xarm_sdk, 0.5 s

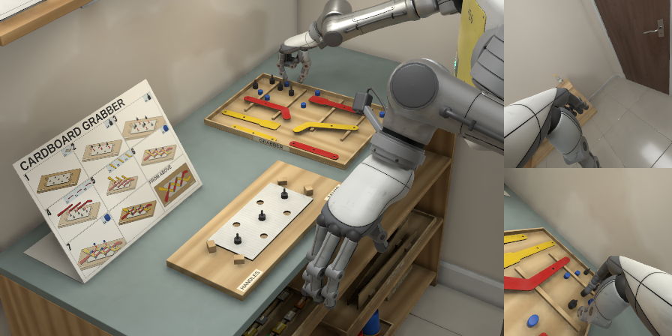R 468 -733 59, 6 -1 -100, 95 -30 6, 15, tips 15 29 134, 17 72 136, 7 47 80, -11 44 71. L 325 505 480, 0 0 -100, -64 -76 0, 104, tips 9 10 133, 25 -112 135, 6 -113 135, -11 -113 131. Base. Camera 345 1254 1159, 10 -81 -58, -99 -10 -4
right.set_servo_cartesian([468.0, -732.5, 58.9, 176.5, -0.4, 72.5])
right.set_gripper_position(122)
right.move_thumb(15.0, 28.7, 134.0)
right.move_index(16.5, 72.4, 135.5)
right.move_middle(6.9, 47.1, 80.0)
right.move_ring(-10.7, 43.5, 71.4)
left.set_servo_cartesian([325.4, 505.3, 480.3, 179.7, -0.1, -40.1])
left.set_gripper_position(850)
left.move_thumb(8.8, 9.9, 133.1)
left.move_index(24.9, -112.5, 134.8)
left.move_middle(6.5, -112.6, 135.3)
left.move_ring(-11.4, -113.1, 131.3)
base.move(0.0, 0.0, 0.0)

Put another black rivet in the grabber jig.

right.set_servo_cartesian([469.0, -731.5, 56.9, 176.0, -0.3, 72.5])
right.set_gripper_position(125)
right.move_thumb(14.4, 28.1, 134.0)
right.move_index(16.2, 72.3, 135.5)
right.move_middle(6.9, 47.1, 80.2)
right.move_ring(-10.7, 43.4, 70.9)
left.set_servo_cartesian([325.4, 505.6, 480.2, 179.7, -0.1, -40.1])
base.move(0.1, 0.1, 0.0)
